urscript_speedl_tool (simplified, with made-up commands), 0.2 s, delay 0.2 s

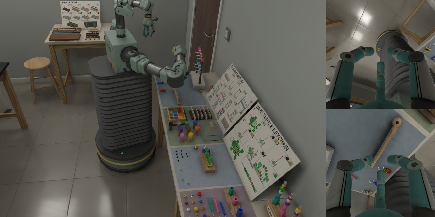R 128 945 1544, 0 100 0, -99 0 -13, 35, tips 0 -25 147, 22 13 146, -22 13 147. L -103 831 2121, 0 100 0, 95 0 -32, 32, tips 0 24 146, 21 -12 147, -21 -12 147. Base. Camera 1867, 2 61 80, 100 -3 0

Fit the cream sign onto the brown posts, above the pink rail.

right: speedl(in_tool([-0.003, -0.001, 0.006, 0.00, 0.00, 0.00]), a=5)
right: rq_move(192)
right: set_thumb([0.000, 0.000, 0.000])
right: set_index([0.000, 0.000, 0.000])
right: set_middle([0.000, 0.000, 0.000])
left: speedl(in_tool([0.000, 0.000, 0.000, 0.00, 0.00, 0.00]), a=5)
left: rq_move(197)
left: set_thumb([0.000, 0.000, 0.000])
left: set_index([0.000, 0.000, 0.000])
left: set_middle([0.000, 0.000, 0.000])
set_base([0.000, 0.000, 0.00])
